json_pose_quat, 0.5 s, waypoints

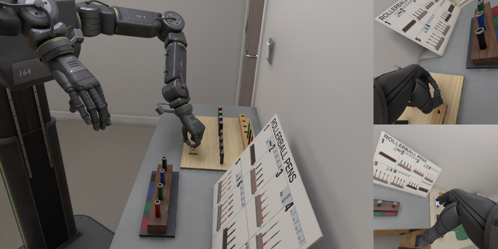R 509 -147 349, 0 0 -100, 100 0 0, 81, tips 13 -10 103, 18 89 104, 3 90 105, -11 90 102, -24 88 86. L 474 274 54, 0 0 -100, -99 15 0, 0, tips 14 -30 90, 16 -45 91, 6 -37 54, -9 -34 49, -18 -34 44. Base. Camera 978 -480 616, -51 73 -46, 81 58 2
{"right": {"position": [0.509, -0.147, 0.349], "rotation": [0.000, -0.708, -0.706, 0.001], "gripper": 0.081, "thumb": [0.013, -0.010, 0.103], "index": [0.018, 0.089, 0.104], "middle": [0.003, 0.090, 0.105], "ring": [-0.011, 0.090, 0.102], "little": [-0.024, 0.088, 0.086]}, "left": {"position": [0.474, 0.274, 0.054], "rotation": [0.002, 0.654, -0.757, 0.001], "gripper": 0.000, "thumb": [0.014, -0.030, 0.090], "index": [0.016, -0.045, 0.091], "middle": [0.006, -0.037, 0.054], "ring": [-0.009, -0.034, 0.049], "little": [-0.018, -0.034, 0.044]}, "base": [0.000, 0.000, 0.000]}

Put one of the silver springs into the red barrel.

{"right": {"position": [0.510, -0.148, 0.349], "rotation": [0.001, -0.708, -0.706, 0.000]}, "left": {"position": [0.546, 0.078, 0.110], "rotation": [0.001, 0.664, -0.747, -0.002], "thumb": [0.015, -0.034, 0.088], "index": [0.016, -0.041, 0.089], "middle": [0.005, -0.037, 0.054], "ring": [-0.008, -0.034, 0.050], "little": [-0.017, -0.034, 0.045]}}
